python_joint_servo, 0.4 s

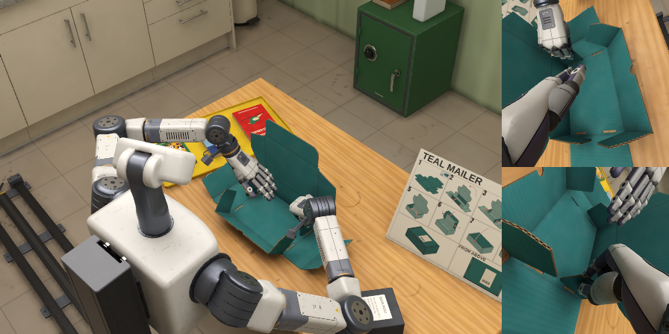R joints 46 25 -55 97 56 -62 -33, 554 -3 51, 30 0 -95, 14 99 5, 0, tips 15 42 124, 17 54 125, 7 45 62, -10 43 56, -22 42 51. L joints 72 58 -77 109 90 -66 -25, 491 205 116, -3 18 -98, -31 93 18, 27, tips 56 -104 74, 27 -145 95, 4 -147 109, -17 -145 97, -40 -123 85. Torso joints 682. Base. Camera -428 -854 1500, 49 54 -68, 70 -71 -6
right.servo_j([0.795, 0.439, -0.962, 1.701, 0.986, -1.079, -0.583])
right.gripper.move(0.000)
right.move_thumb(0.015, 0.042, 0.124)
right.move_index(0.017, 0.054, 0.125)
right.move_middle(0.007, 0.045, 0.062)
right.move_ring(-0.010, 0.043, 0.056)
right.move_little(-0.022, 0.042, 0.051)
left.servo_j([1.254, 1.014, -1.341, 1.898, 1.569, -1.151, -0.435])
left.gripper.move(0.027)
left.move_thumb(0.056, -0.104, 0.074)
left.move_index(0.027, -0.145, 0.095)
left.move_middle(0.004, -0.147, 0.109)
left.move_ring(-0.017, -0.145, 0.097)
left.move_little(-0.040, -0.123, 0.085)
torso.move(0.682)
base.move(0.000, 0.000, 0.000)

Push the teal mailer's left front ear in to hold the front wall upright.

right.servo_j([0.793, 0.436, -0.965, 1.689, 0.989, -1.076, -0.590])
right.move_thumb(0.020, 0.063, 0.115)
right.move_index(0.021, 0.033, 0.115)
right.move_little(-0.021, 0.042, 0.051)
left.servo_j([1.116, 1.140, -1.251, 1.873, 1.826, -0.984, -0.892])
left.gripper.move(0.031)
left.move_index(0.027, -0.146, 0.094)
left.move_middle(0.005, -0.154, 0.102)
left.move_little(-0.040, -0.123, 0.086)
